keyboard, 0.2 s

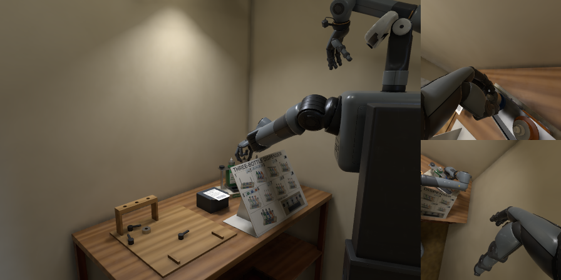R 541 -38 1251, 36 92 -18, -11 23 97, 96, tips 17 -13 122, 29 106 123, 6 107 125, -18 107 121. L 186 468 1551, -2 100 0, 100 2 1, 28, tips 17 -25 123, 26 -71 125, 6 -69 125, -13 -40 62. Base. Camera 653, 0 23 97, 100 1 0

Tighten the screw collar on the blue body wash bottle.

L> e20 x15 thumb 0 -1 0 index -1 1 0 ring 0 0 -3
